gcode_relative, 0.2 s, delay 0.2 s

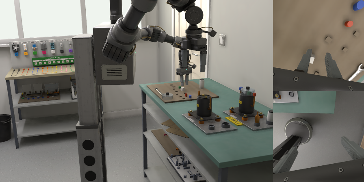R 389 -301 392, 0 0 -100, 50 -87 0, 110. L 462 621 72, 3 -5 -100, -81 -59 0, 34. Base. Camera 202 -1598 666, -4 96 -28, 100 3 -3

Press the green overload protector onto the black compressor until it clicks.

T2 G91 G1 X-3.3 Y20.4 Z-8.4 A0.6 B0.5 C2.4 S34.3
